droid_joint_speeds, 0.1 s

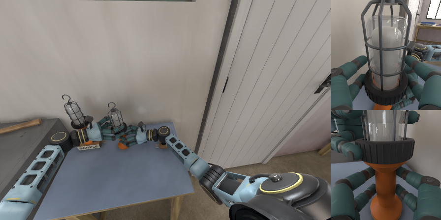R joints 24 12 -15 69 101 -50 4, 618 -51 74, 50 86 -8, 86 -51 -1, 26, tips 18 -21 130, 19 21 130, -19 21 130, -19 -21 131. L joints 54 10 -43 48 119 -61 4, 620 -49 150, 12 -98 -16, -99 -13 0, 61, tips 19 39 131, 19 -39 131, -19 -41 131, -19 42 131. Torso joints 647. Base. Camera 130 -42 581, 69 -38 -61, -48 -88 0

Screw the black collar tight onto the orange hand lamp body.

[0.00, 0.00, 0.00, 0.00, 0.00, 0.00, 0.00, 0.90, 0.000, -0.069, 0.043, 0.000, 0.093, 0.089, 0.000, 0.097, 0.100, 0.000, -0.093, 0.097, -0.07, 0.06, 0.00, 0.17, -0.02, 0.13, 0.09, 0.45, 0.000, 0.000, 0.000, 0.000, 0.000, 0.000, 0.000, 0.000, 0.000, 0.000, -0.010, -0.010, 0.000, 0.000, 0.000, 0.00]
